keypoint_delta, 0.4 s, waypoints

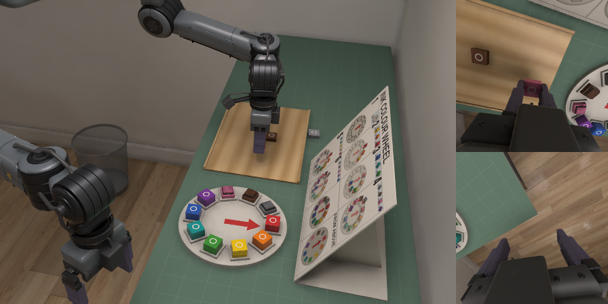R -197 684 515, 0 100 0, -53 0 -85, 94. L 99 770 1036, 0 100 0, -13 0 -99, 31. Base. Camera 1641, 1 61 79, 100 -2 0

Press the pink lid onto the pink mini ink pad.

R500500500 L438501398507500511491500491 B500500500
